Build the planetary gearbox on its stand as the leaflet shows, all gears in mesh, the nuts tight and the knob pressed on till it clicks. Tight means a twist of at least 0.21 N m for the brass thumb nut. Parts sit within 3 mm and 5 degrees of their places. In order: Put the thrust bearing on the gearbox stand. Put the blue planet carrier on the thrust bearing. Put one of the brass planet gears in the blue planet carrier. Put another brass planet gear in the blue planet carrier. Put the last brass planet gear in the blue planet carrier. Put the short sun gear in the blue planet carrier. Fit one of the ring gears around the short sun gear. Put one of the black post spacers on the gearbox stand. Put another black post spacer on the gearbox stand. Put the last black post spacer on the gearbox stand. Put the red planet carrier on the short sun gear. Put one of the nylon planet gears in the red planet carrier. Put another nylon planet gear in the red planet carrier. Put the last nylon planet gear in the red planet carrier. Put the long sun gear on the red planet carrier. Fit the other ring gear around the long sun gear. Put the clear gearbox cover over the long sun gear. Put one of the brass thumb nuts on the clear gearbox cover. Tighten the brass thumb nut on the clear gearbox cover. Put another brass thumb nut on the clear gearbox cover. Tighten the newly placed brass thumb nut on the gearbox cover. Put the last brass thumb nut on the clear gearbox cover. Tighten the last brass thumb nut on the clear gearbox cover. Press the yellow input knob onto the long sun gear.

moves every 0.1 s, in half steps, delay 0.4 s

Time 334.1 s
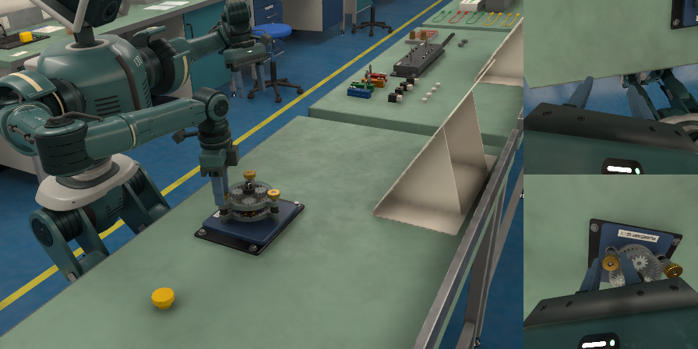C527 R470646503500600500514500599034e413588453 L488622606513598484422500437061e466601681

hold
R500500500500508500500
R500500500500546500500e502490502
R500500500502588500500
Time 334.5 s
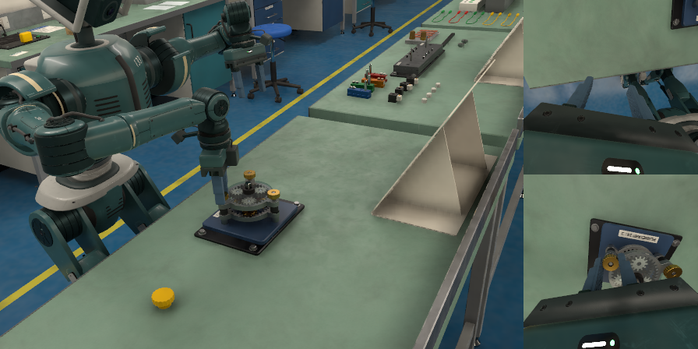C527 R470646503500600500513500599027e413588453 L488622606513598484422500437061e466601681

R500500500502606500500
R500500500502608498500
R500500500502608498500
R500500500502610498500e496488499
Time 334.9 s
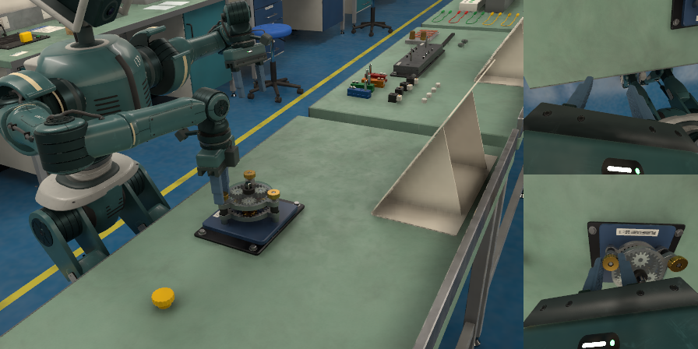C527 R470646503500600499537500593027e413587454 L488622606513598484422500437061e466601681

R500500500502608498500
R500500500502608498500
R500500500502608498500
R500500500500608498500
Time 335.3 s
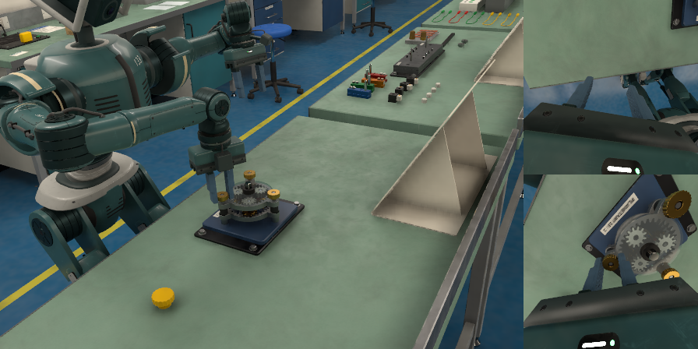C527 R470646503500600499594501535027e413586454 L488622606513598484422500437061e465601681

R500500500500610498500e500488502
R500500500500608498500
R500500500500608498500
R500500500500610498500
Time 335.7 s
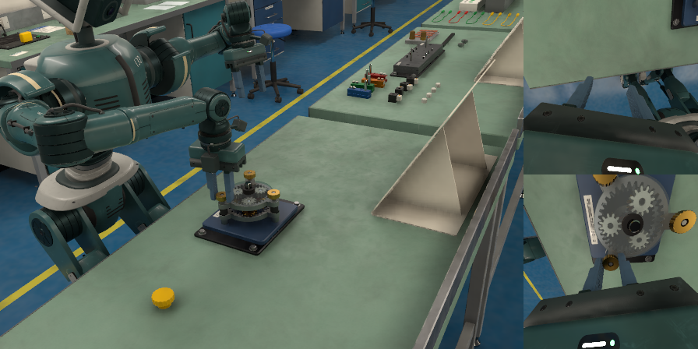C527 R470647503500600500589500454027e413584454 L488622606513598484422500437061e466601681

R500500500500610498500e498486502
R500500500500608498500
R500500500502608500500
R500500500502608500500
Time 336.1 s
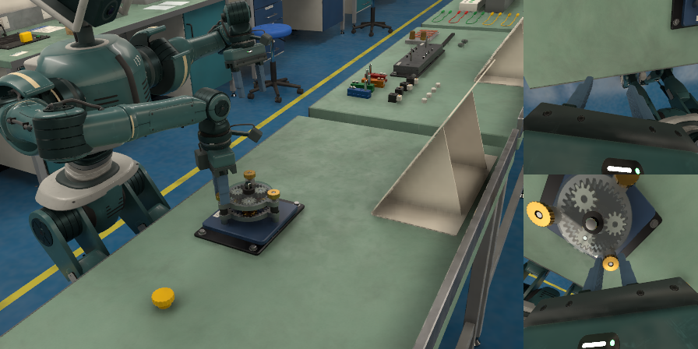C527 R470647503500600500526500403027e413582454 L488622606513598484422500438061e465601681

R500500500502610498500
R500500500502604498500e497482504
R500500500500564500500
R500500500500522500500
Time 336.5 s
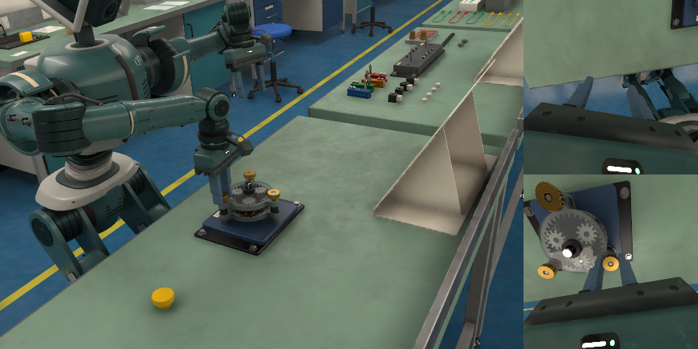C527 R470647503500600499446499416027e413580455 L488622606513598484422500437061e465601681

hold
hold
R500500500500520500500
R500500500500538500500
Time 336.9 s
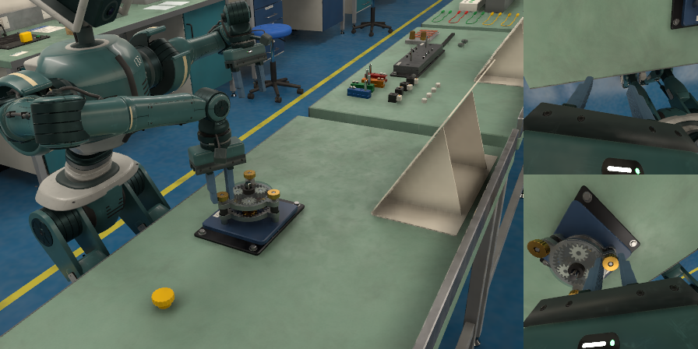C527 R470647503500600499408500460026e413577456 L488622606513598484422500437061e466601681

R500500500500542498500
R500500500500542498500
R500500498502540500500
R500500498502536500500
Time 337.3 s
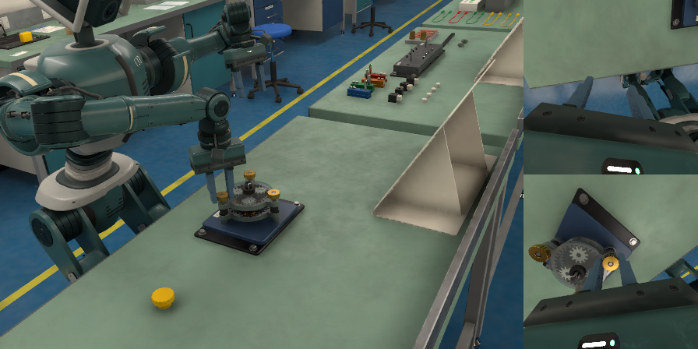C527 R470647503500600499405500469026e413577456 L488622606513598484422500437061e466601681

R500500500500524500500
R500500500
hold
hold
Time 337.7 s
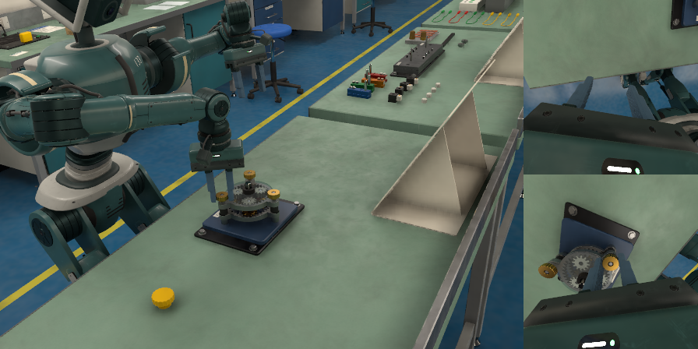C527 R470647503500600500400500498027e413576456 L488622606513598484422500437061e466601681

R500500500500502500515
R500500500500502500507
hold
hold
R500494500
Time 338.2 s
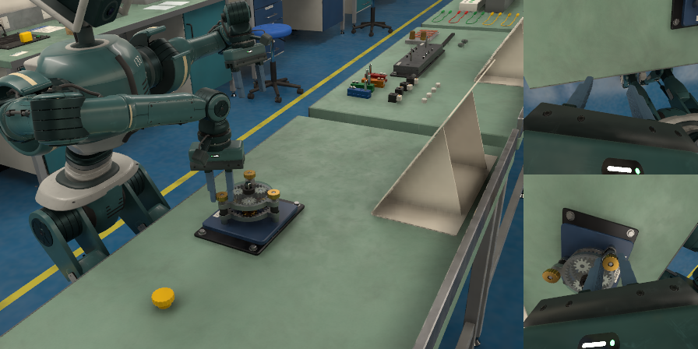C527 R470647503500600500400500505027e413576456 L488622606513598484422500437061e466601681

R500482500
R500474500
R500472500
R500476500
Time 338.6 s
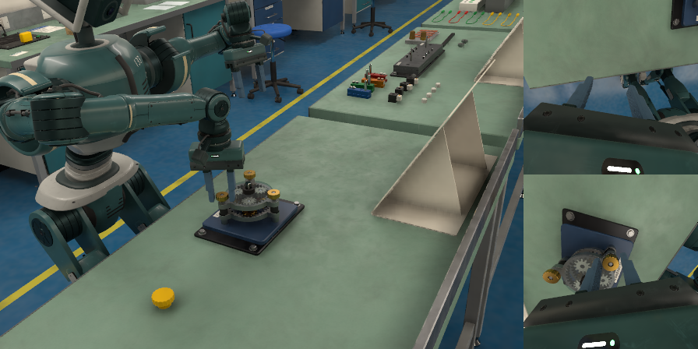C527 R470647503500600500400500506034e413576456 L488622606513598484422500437061e466601681

R500482500
R500490500
hold
hold
